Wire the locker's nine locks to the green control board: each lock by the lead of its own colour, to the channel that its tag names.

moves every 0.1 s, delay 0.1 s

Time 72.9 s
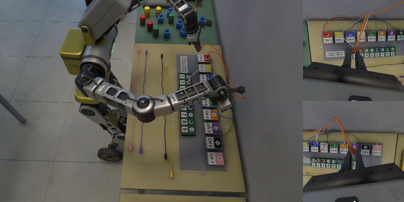C558 R587731380541591507518500402012e496691356 L568731468540591489472500404012e511681538

R512529529502512489500 L498529460498488489500
R508535528501510490500 L495534463498490490500
R505538526501507490500 L493538466498492490500e513512466
R503540524501506491500 L492541470499494491500e512516466
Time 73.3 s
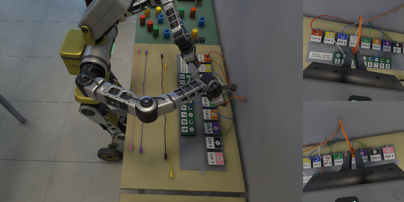C558 R592742391554584501502499400012e498695358 L567742452554584493487501401012e517683524

R500544521501504493500 L491543475499496492500e510520470
R499546518500503494500 L490546480499497494500e508524473
R498549514500502495500 L490549485500498495500
R498548510500501496500e503524509 L492548489500499496500
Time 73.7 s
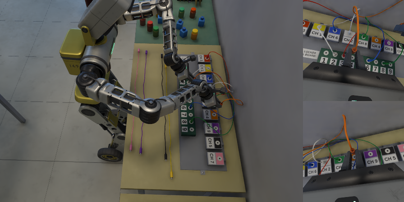C558 R593764401564577497495500400012e500704361 L562764440564577496495500400012e521692510

R498540505500500497500e503520508 L494540493
R499528503e501514506 L497529497500500499500
R499515501 L499515500
hold
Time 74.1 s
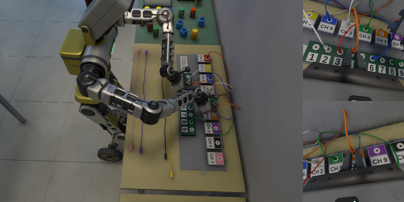C558 R592780403567574497495500400012e501713364 L560780438567574497495500400012e522703503

hold
R500500500 L500500500
R500501499 L500501500
R500508500 L500507500
R500514500 L500514500
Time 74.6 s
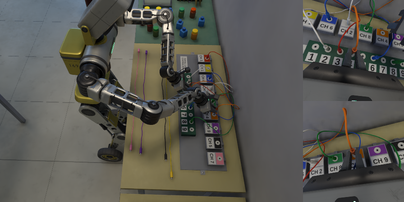C558 R592780403567574497495500400012e501714365 L560780438567574497495500400012e522704503

R500515500 L500515500
R500511499 L500511500
R500509500 L500508500
R500509500 L499509500
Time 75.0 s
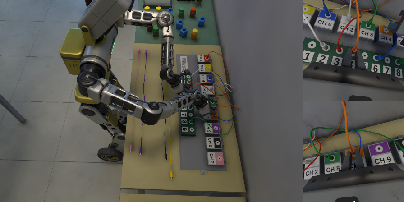C558 R592786403567574497495500400012e501717366 L560786438567574497495500400012e522708502

R500510500 L499510500
R498513501 L499510500
R498518500 L499513500
R497521500 L499516500e499507498
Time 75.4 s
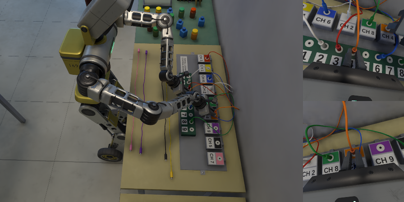C558 R592789403568573497495500400012e501719367 L560788438568574497495500400012e522711501

R497518500 Le500504497
R498516500e501503504 L499510500
R499508500 L499504500500501503500
R500500500 L500499500
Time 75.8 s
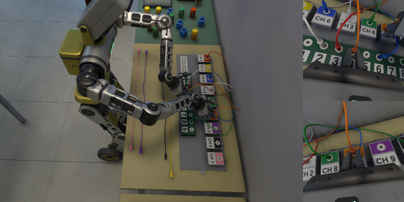C558 R592790403570572496495500400012e501721367 L560790438569572497496500400012e522711500

R500498500 L500498500
hold
hold
R500498500500500500511 L500498500500500500511
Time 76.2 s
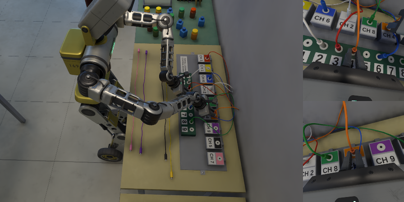C558 R592790403567575497495500400012e501719367 L560790438567574496495500400012e522710501

hold
hold
hold
R497496499 L498494501
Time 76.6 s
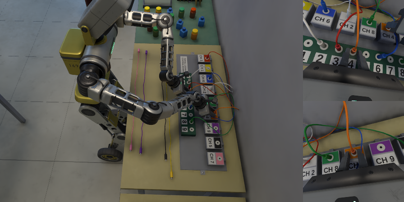C558 R592789403567575497495500400023e501719367 L560789438567574496495500400023e522710501

R493485498 L494484502
R488474496497498502500 L490474505503502503500
R483468493493493507500e497471484 L486470510507506507500
R479468490490490510500e495468484 L485469516510509510500e498465517
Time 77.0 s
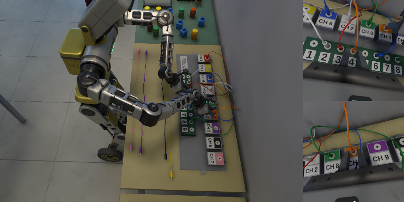C558 R590785403566575496496499400023e500715363 L558785439566575496494500400023e522705503

R476471486489489511500e493470483 L484471520511511511500
R473476483489488512500e491473483 L483475524511511511500e496480511
R472479480489488512500 L483479528511510511500e493477525
R471483478489489512507 L483483531511510512507e491478526
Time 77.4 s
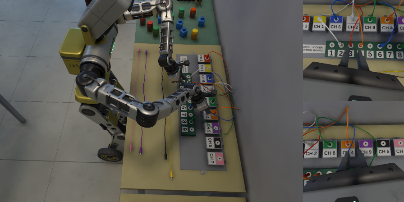C558 R580771398555583494511486402023e497702356 L552771446555583500479514403023e521692512

R470486476489489512500 L483485533511510512500e490481526
R470489475488489511500 L484489535511510511500e490485525
R469492474489489511500 L484493537511510511500
R469496473489489512500 L484496537511510511500
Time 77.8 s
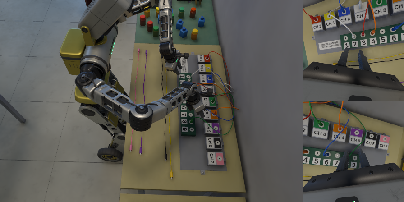C558 R565763387540591487534472410030e491695348 L544763462540591508459525412030e517684524

R470499473489489512500 L484498537511510511500
R471501474489489511500e488493489 L485501536511510511500
R471504474489489511500e489493491 L486504536511510511500
R471506475489489511500 L486506535511511511500
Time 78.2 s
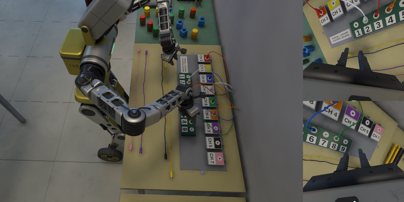C558 R552762376527594478554467422030e485691342 L537762478527595518441531425030e513681534

R473508476489489511500 L486508534511511511500
R475510476488489511500 L487510533512510511500
R476513477488489512500 L488512531512510511500
R477514479489490512500 L489514529511510511500e500515508
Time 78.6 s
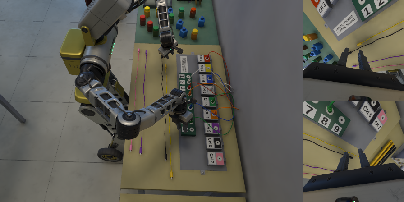C558 R541765367517593468569466437030e480690339 L532765492517594529427532439030e511683540

R478515481489489511500e498508497 L490516527511510511500e501522510
R480517483489489511500e499512497 L490517525511510511500e502521506
R482519484489489511500e502514499 L491517522511510511500
R485518486489489511500e504514501 L493518520511510511500
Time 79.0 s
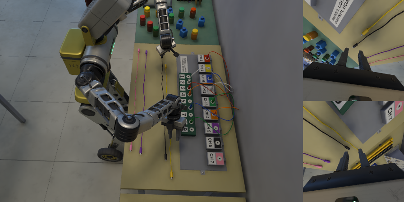C558 R529773357506588453586471458030e479694337 L527772506506589545413527459030e511690544

R487519488489489511500e506515503 L494519517511511511500
R489519490489490511500 L494519514511511511500e508520491
R491519492489490511500e509515507 L495518512511510510500e507524493
R493518494489489511500e508519508 L497519509510510510500e509518486
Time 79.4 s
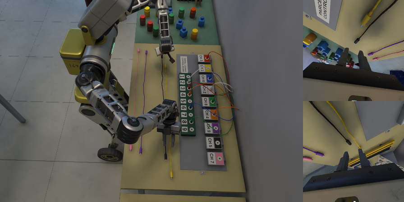C558 R524780352501581442595480474030e482700339 L525780513501582558405518476030e514696540

R495518495489489511500e512515511 L498517506510510511500e511513479
R497515497491490509500 L499514503510509510500e510513480
R499511499493492507500 L500511502508507507500
R500506500495495504500 L500507501504505504500
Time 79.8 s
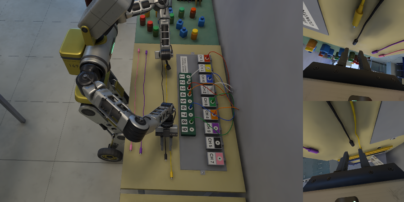C558 R521788350499570428600496494030e487706343 L523788517499570571400504495030e518704533

R500502500498498502500
hold
R500500500 L500500500500500500500
hold
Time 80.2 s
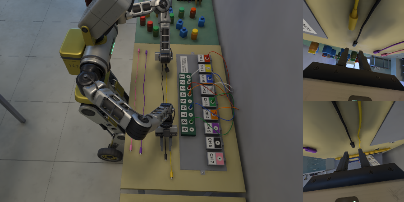C558 R521790350499567426600500499030e489708345 L523790517500567574400500499030e518705530

R500501497500500500491 L499501503500500500491
R500503491 L499503508500501500500
R500507488e492508492 L499507511500502500500
R500510489e492513493 L499510510500502500500
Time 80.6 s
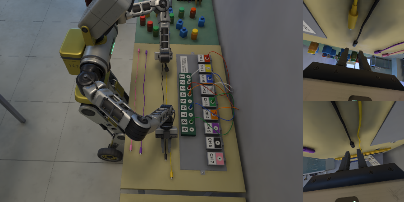C558 R521790348499567425600500499021e488708344 L523790519500567574400500500030e518706531

R500512492 L499511507500502500500e497510506
R500512495 L500512505e496515507
R500511498 L500512503e497513505
R501509499 L500509501
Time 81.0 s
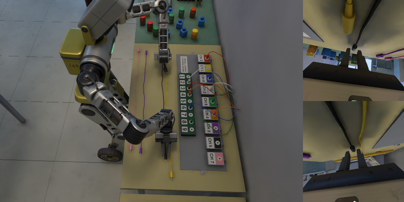C558 R521796344499567426600500499021e486712343 L523796522502567574400500502021e517710534

R500506500 L500505500
R500502500 L500502500
hold
hold
R500500500500500500479 L500500500500500500479
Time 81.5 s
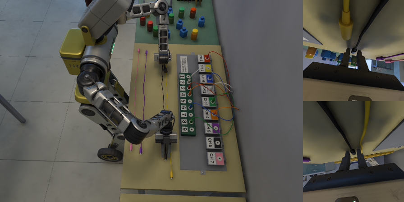C558 R521798344499567426600500499021e486714343 L523798522502567574400500502021e517712534

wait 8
L500501500
hold
hold
R501489501503501500500 L500490499497499500500
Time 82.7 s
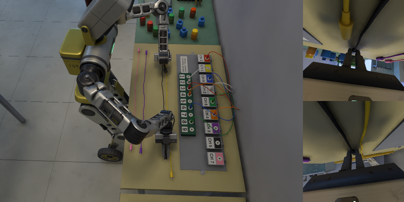C558 R521798344499567426600500499012e486714343 L523798522502567574400500502012e517712534

R501477502507502500500 L501478497493499500500
R503463504511504499500 L502464494489497500500
R506455504514505500500 L504455491487495500500
R510451503515507500500e482473485 L507451489485493499500e482468525
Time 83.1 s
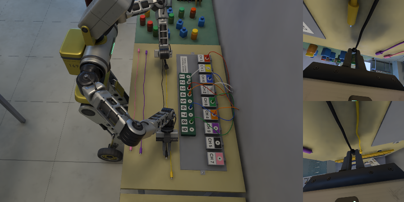C558 R521789345498574432600499496012e482708338 L523789521500574567400500500012e514705541

R512452503515509499500e484475489 L509452487485491499500
R515454503515510498500 L511454485485490498500
R517457502514511498500 L513457484486489498500
R520460501513512498500 L515460483486489498500
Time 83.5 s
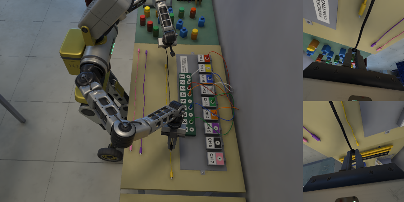C558 R526770346493586449599500485012e475697333 L526770516495586551401500490012e506693551

R521464501513512497500 L516464482487488497500
R522467502513513496500 L517467481488487496500
R523469501512514496500 L517469480489487496500e499488497
R524472501511514495500 L517471479489487495500e500488496
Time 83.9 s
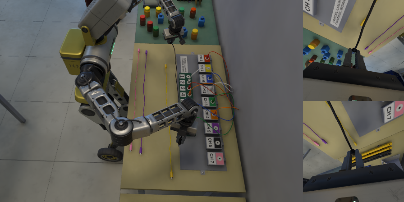C558 R536751347490596473594500465012e475693334 L534751507491596528405500470012e503688553

R524474501510514495500 L518474478489487495500e502492495
R524476502509514494500 L518477477490486494500e504494493
R525478502509514494500 L519479477491486494500e504492492
R526481501509515494500 L519480476491486494500
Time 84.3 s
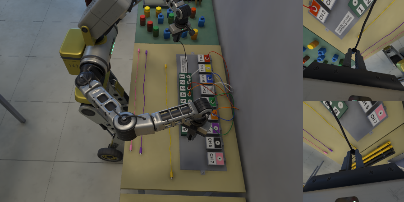C558 R546739347493599490584500446012e479690338 L541739497494599511413500451012e504684551

R526483502508515493500 L518482475491486493500
R526485502507515492500 L518485474492486493500
R525487503507515492500 L518487473492485492500
R525490503507515492500 L518490472493485492500
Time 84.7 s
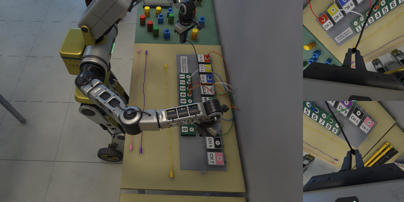C558 R556732347502600502571500430012e485688343 L548732488501600498424500435012e506681546

R526491503506515492500 L518491471494486492500
R526493504505516492500 L518493469494486492500e507492483
R525496505505516491500 L517496468494485491500
R525499506505515491500 L516499467495485491500
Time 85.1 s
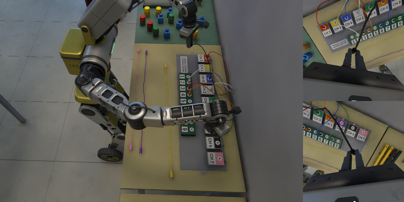C558 R568728348515598509553500415012e489688348 L556728475514598490440500420012e509679540

R524502506504515491500e503500504 L515502466495485491500
R524506507504515490500 L514506465496486490500
R523508508503515489500 L513509464496486489500
R521515509503515489500 L511515461496486489500e510497465
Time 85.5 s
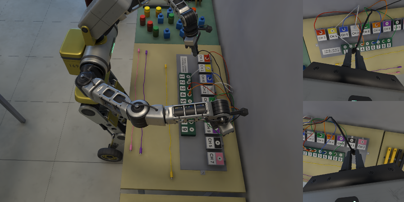C558 R580728351533594510529500404012e491689350 L563728458532594487462500407012e513677529

R520521510502514489500 L508521460497486489500
R517528510502513489500 L504527461498487488500
R513533510501511489500 L501534464498489488500
R508539510501509489500 L497539469498491489500
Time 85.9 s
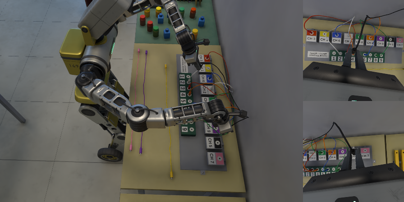C558 R589737355549587504508500400012e490694347 L566737440549587492482500402012e517677513

R505543510501507490500e495516493 L494543474499493491500e505516465
R501546507501505492500e497515495 L491546481499496492500
R499548505500503493500 L490548487499497493500
R498550503500502494500 L490550492499498495500
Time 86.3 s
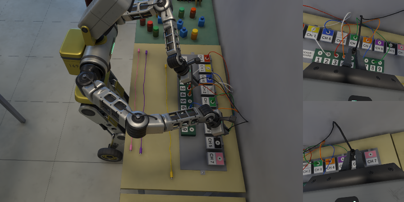C558 R591756359562579498497500400012e488701344 L564756429562579496493500400012e519685497

R498550502500501496500 L492549495500499496500
R498540502500500498500 L495540498500500497500e501525487
R499528501500500499500 L497529500e500517491
R499515500 L499515500
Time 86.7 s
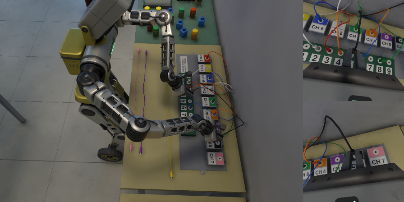C558 R590776360566575497495500400012e488711345 L560776426567574497495500400012e520697490

hold
hold
hold
R501507500 L500507500
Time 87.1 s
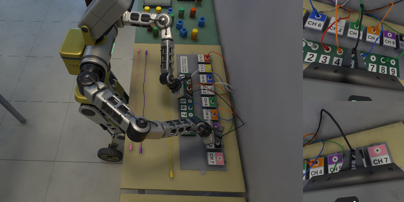C558 R590780360567574497495500400012e488713345 L560780426567574496495500400012e520700489

R501514500 L500515500
R500515500 L500515500
R500512500 L499511500
R500509500 L500509500
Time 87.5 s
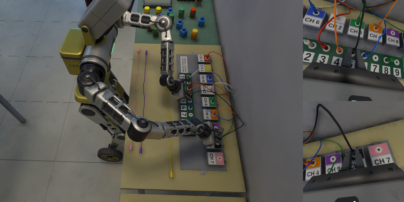C558 R590785360567574496495500400012e489716347 L560785426567574497495500400012e520703488

R500508500 L500509500
R499511500 L500509500
R499514500e502504504 L499512500
R498518500 L498516500e500516503
